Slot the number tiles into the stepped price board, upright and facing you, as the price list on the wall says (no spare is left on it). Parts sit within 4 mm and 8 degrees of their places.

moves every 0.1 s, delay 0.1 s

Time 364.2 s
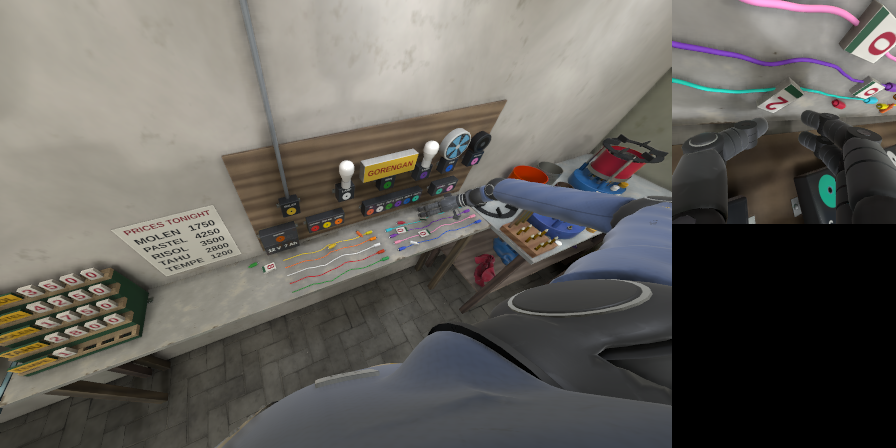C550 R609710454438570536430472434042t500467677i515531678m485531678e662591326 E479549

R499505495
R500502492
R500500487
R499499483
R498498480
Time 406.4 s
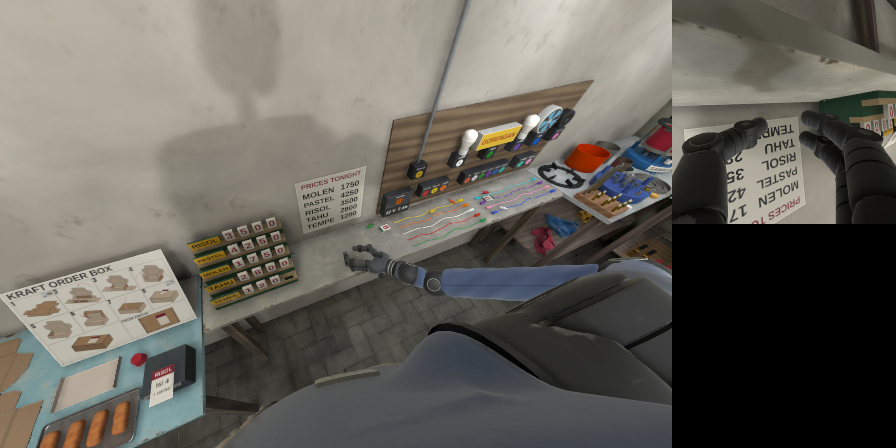C550 R516708388423534554439485422042t500467677i515531678m485532678e663614307 E479549

R549493536490491493500
R549493536490492493500
R549493536490493492500
R550494534490493491500
R550494534490493491500
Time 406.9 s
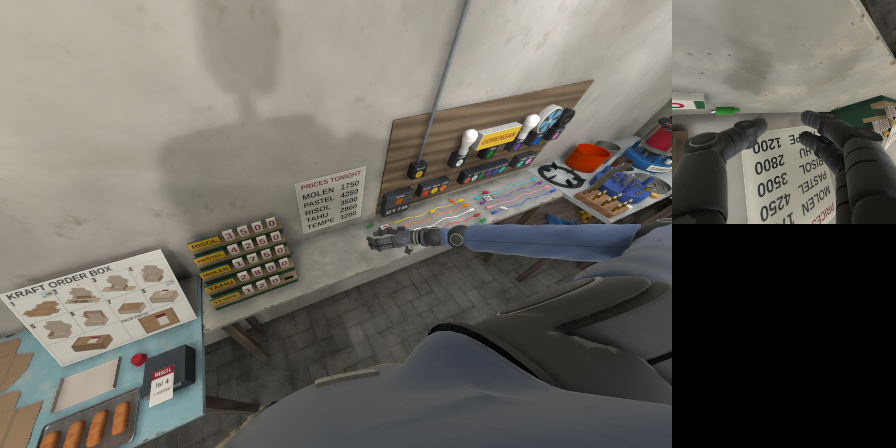C550 R542706408421551534449477417042t500467677i515531678m485532678e668592314 E479549

R550495533490494491500
R550496531490495490500
R550497530490496489500
R550497530490497488500e485502524
R549497529491498488500
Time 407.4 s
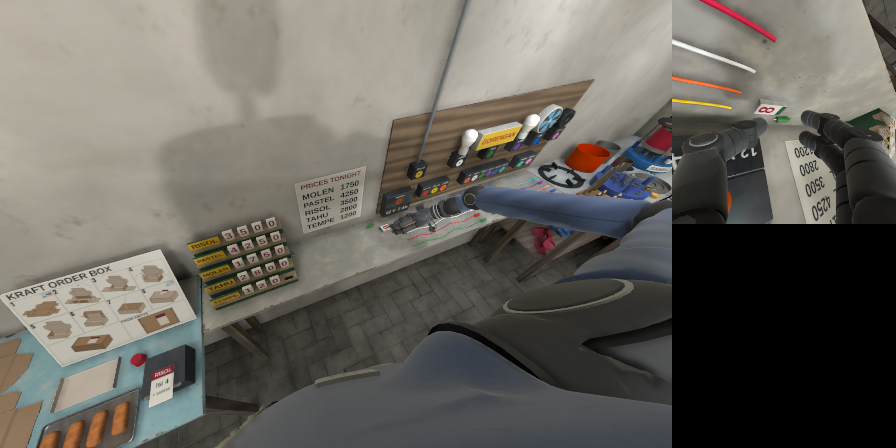C550 R571704425429568516452470418042t500467677i515531678m485532678e666586321 E479549

R549497528491498487500
R547498526491498487500
R543499524492498487500
R541499523493498486500
R539500522493498486500
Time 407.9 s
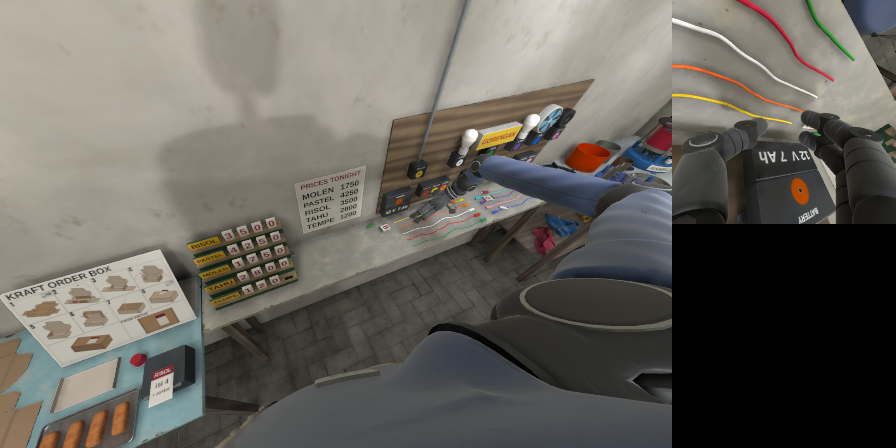C550 R598704439444583503447467422042t500467677i515531678m485532678e656588335 E479549

R537500521494499486500
R527500516495499488500e463500538
R516500510497498491500e471495529
R506500505e480497520
hold
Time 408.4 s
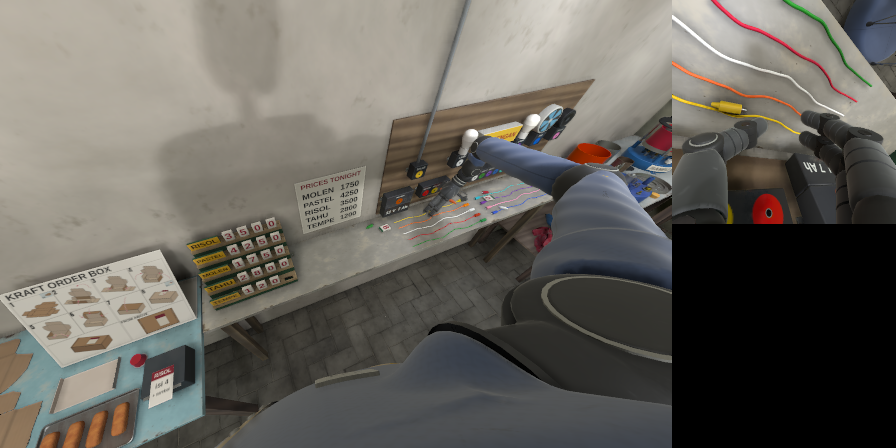C550 R616704448461592493442470424042t500467677i515531678m485532678e642587351 E479549

R499499499
hold
hold
B500499500
B500496500
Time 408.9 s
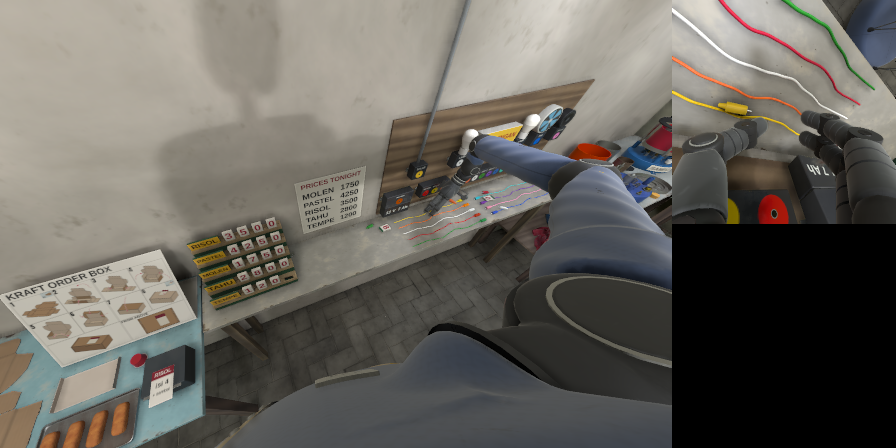C550 R617705449463592493442471424042t500467677i515531678m485532678e641586352 E479549

B500491500
B500487500
B500484500
B500480500
B501476499
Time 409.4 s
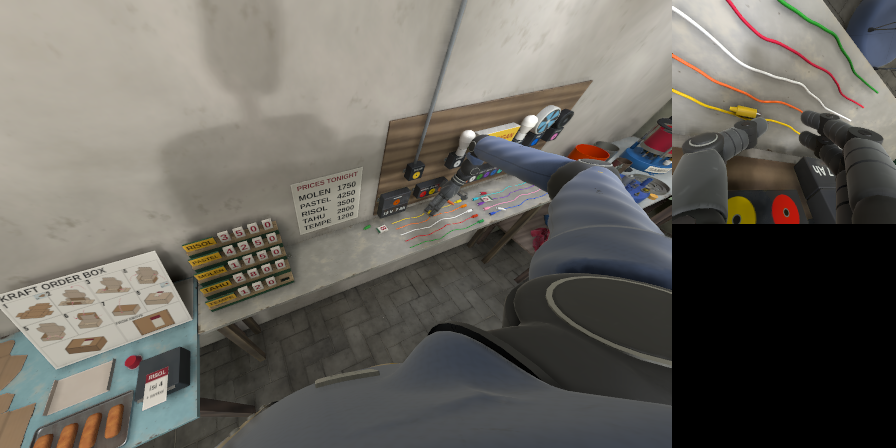C550 R617705449463592493442471424042t500467677i515531678m485532678e641586353 E479549

B501473499
B500471500
B500468500
B501465499
B501463499
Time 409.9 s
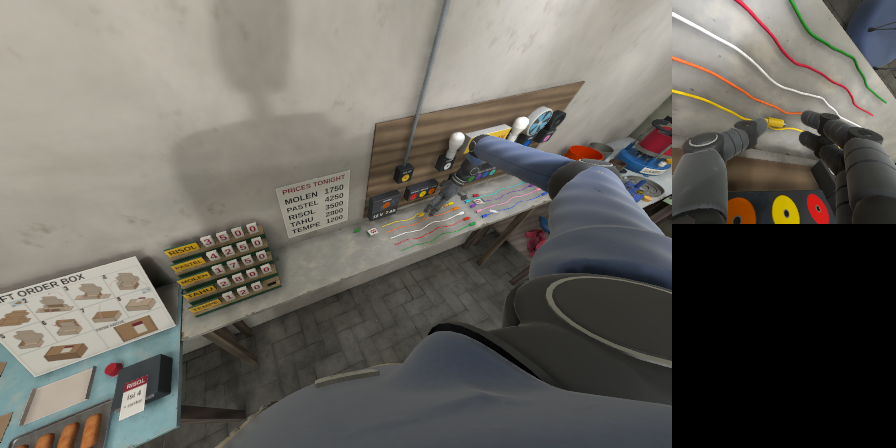C550 R617705449463593493442471424042t500467677i515531678m485532678e641586352 E479549

B500461500
B500459500
B501458500
B501458499
B501458499
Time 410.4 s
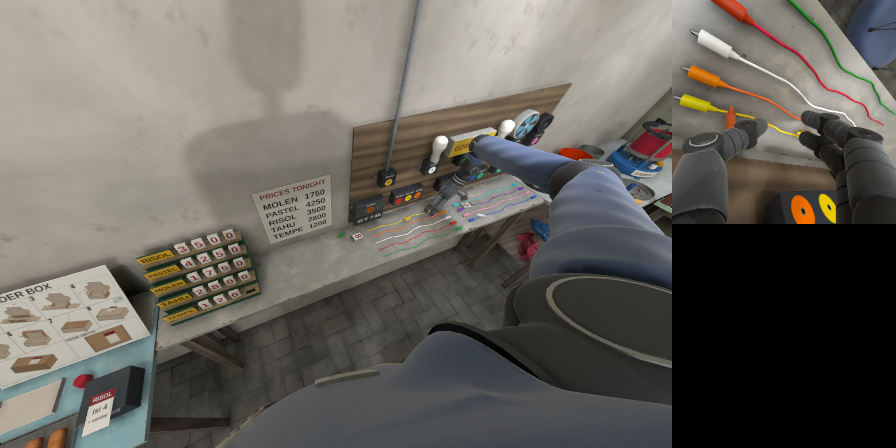C550 R617705449463592493442471424042t500467677i515531678m485532678e641586352 E479549

B501458499
B500458500
B500459500
B501460500
B501461499
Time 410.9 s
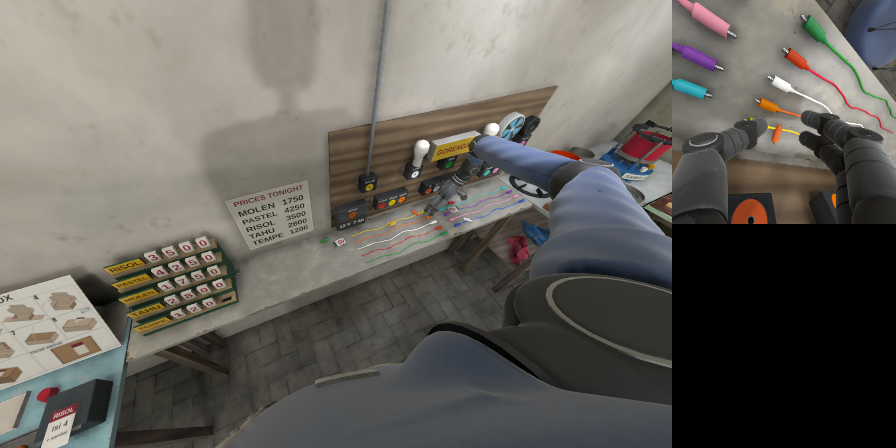C550 R616705449463592493442471424042t500467677i515531678m485532678e641586352 E479549

B500463499
B500466500
B501468500
B501471499
B500474499
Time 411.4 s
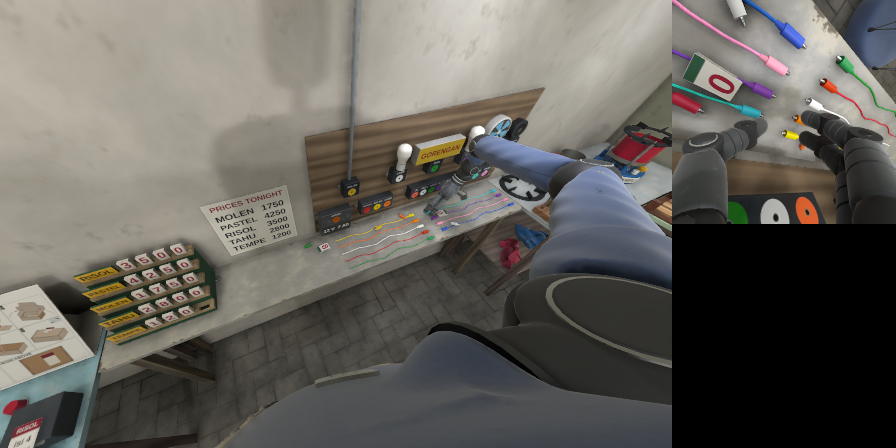C550 R616705449463592493442471424042t500467677i515531678m485532678e641586352 E479549

B500477500
B500481500
B500485500
B500488500
B500492500
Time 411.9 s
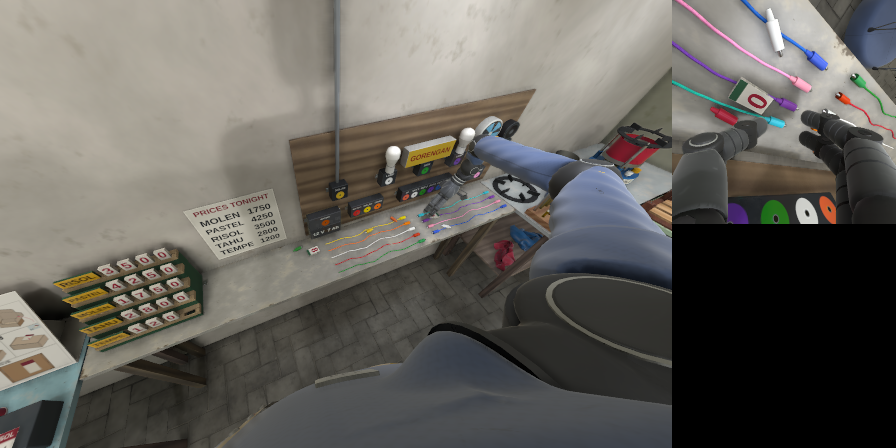C550 R616705449463592493442471424042t500467677i515531678m485532678e640586352 E479549

hold
hold
hold
hold
hold
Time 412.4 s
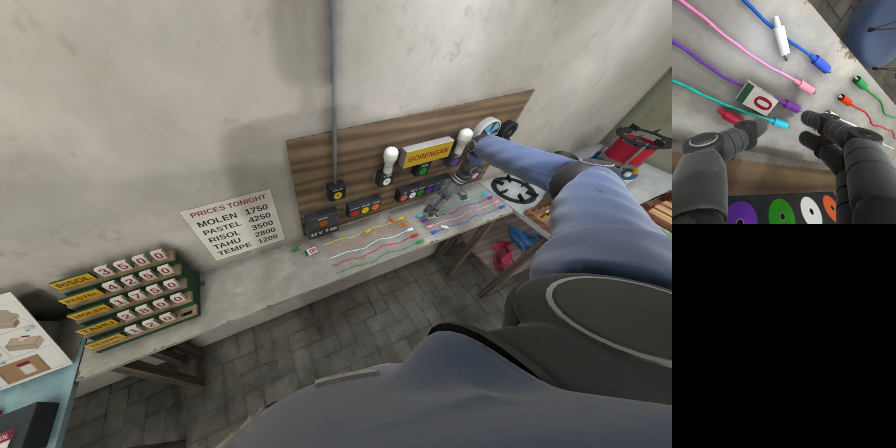C550 R616704449463593493442471424042t500467677i515531678m485532678e641586352 E479549

R498504501
R495508503
R493511504500499500500
R495510504
R496510502
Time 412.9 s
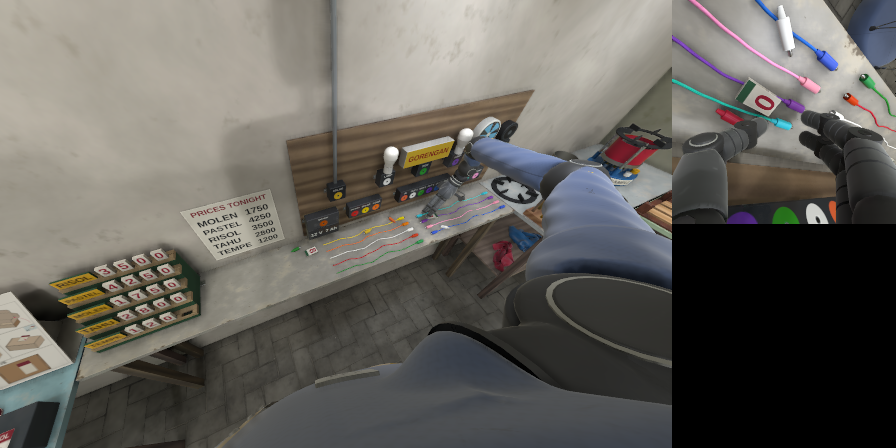C550 R615708451462592492443470423042t500467677i515531678m485532678e637588355 E479549

R499508499
R502506495
R504502492
R508500489
R510499488
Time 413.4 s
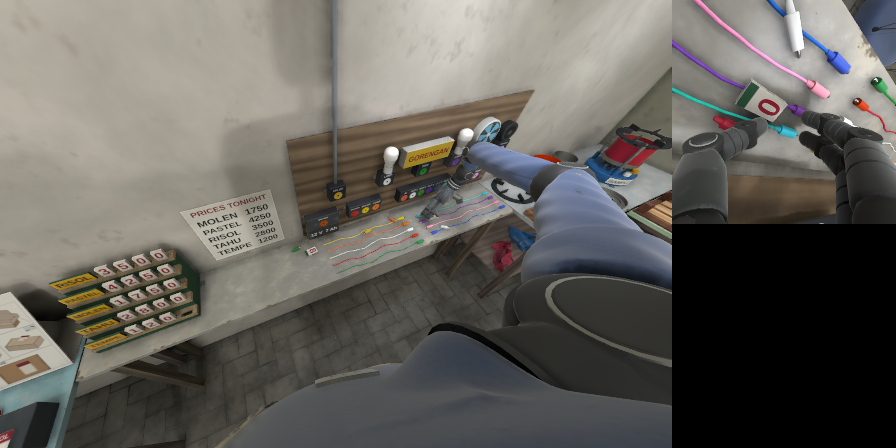C550 R616713451463592492443470423042t500467677i515531678m485532678e635591356 E479549

R510498489
R506497491
R501495495
R499492498
R498492499
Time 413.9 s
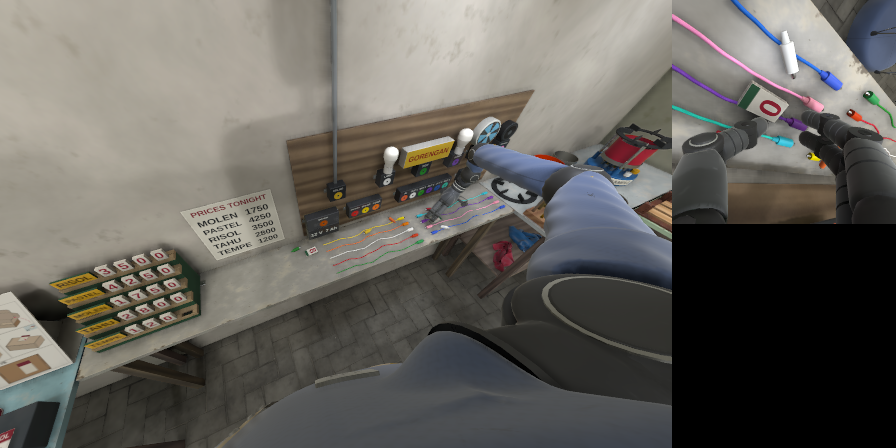C550 R619712447463592492443471423042t500467677i515531678m485532678e639590352 E479549

R499493499
R499491498501499500500
R500487497502496499500
R502484496504491497500
R503483495506486495500
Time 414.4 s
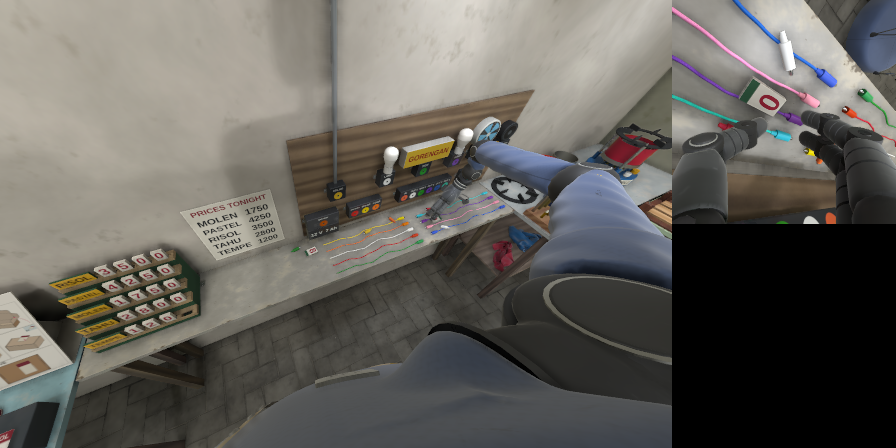C550 R620708447463593493445472421042t500467677i515531678m485532678e642587351 E479549

R506487494507480493500
R506492493507475492500
R506496493507472491500
R507499493507472490500
R507501494507472490500
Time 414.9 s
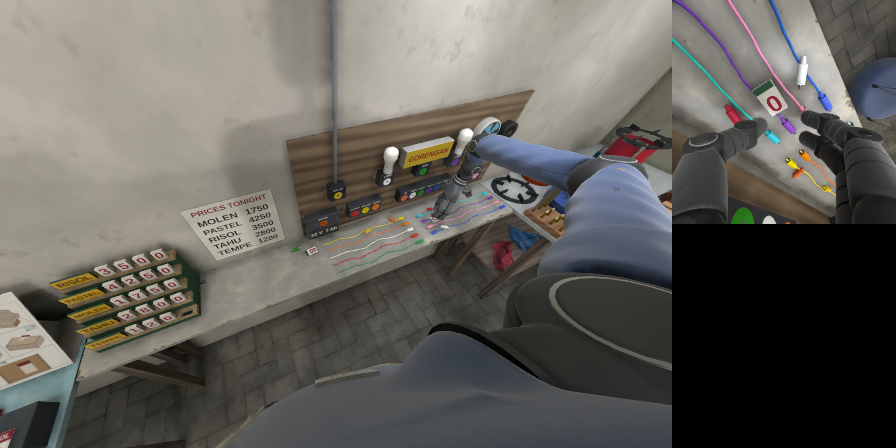C550 R623704445478597493477488403042t500467677i515531678m485532678e647581348 E479549

R507503495507472491500
R504507500506475492500
R500511504505479492500
R497511507503485494500
R498508506502491496500
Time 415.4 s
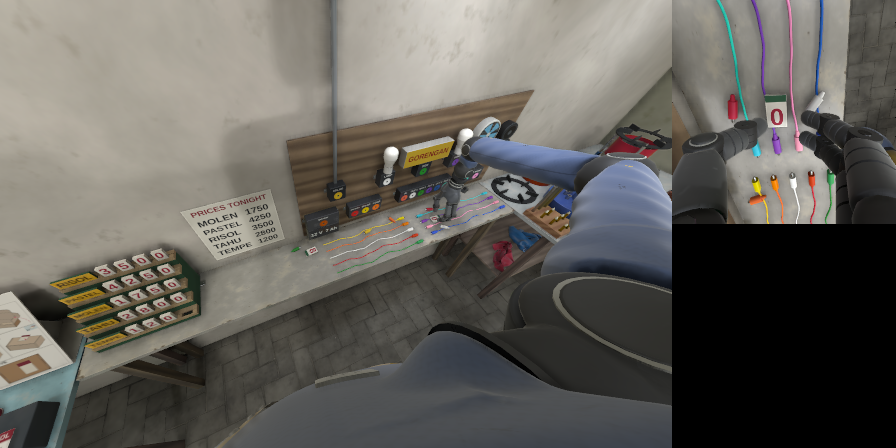C550 R626708445496600498523499403042t500467677i515531678m485532678e648579348 E479549

R498504503501496498500
R498500500
R499497499501500500500
hold
hold
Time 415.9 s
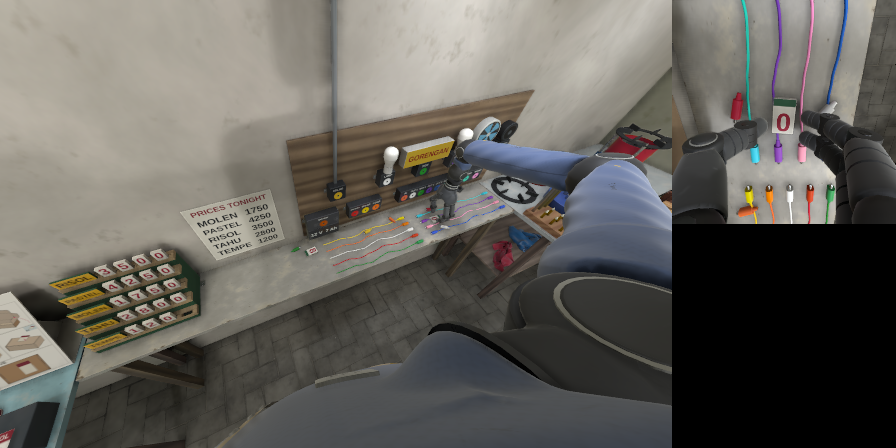C550 R626711447500600500532500405042t500467677i515531678m485532678e646580349 E479549

hold
R497502498500501500500
R496506498500502500500
R497509498
R499510499t500502500i500498501m500498501
